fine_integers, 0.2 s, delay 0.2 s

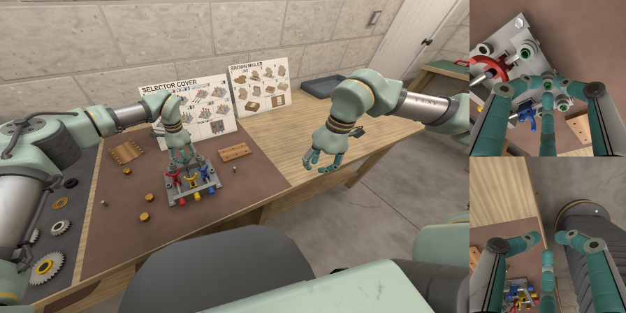R 371 -344 991, 0 0 -100, -88 47 0, 24, tips 0 -20 147, 17 10 147, -17 10 147. L 587 93 901, 0 0 -100, 98 22 0, 18, tips 0 17 147, 15 -8 147, -15 -8 146. Base. Head -12 46. Camera 105 -19 1379, 67 -15 -72, -21 -98 0
37061,-34441,99083,-16164,26908,6,2390,0,-2006,14686,1735,1026,14704,-1710,966,14700,58675,9270,90062,-19637,-24439,-16,1802,0,1708,14669,1459,-812,14674,-1506,-842,14618,0,0,0,-2151,8061

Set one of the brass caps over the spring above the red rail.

37054,-34439,99087,-16161,26908,9,2419,0,-2041,14685,1739,1040,14700,-1725,965,14697,59040,11959,93589,-15387,-27295,-17,4224,0,2910,14669,2543,-1430,14672,-2527,-1457,14668,11,-5,-1,-2148,8061
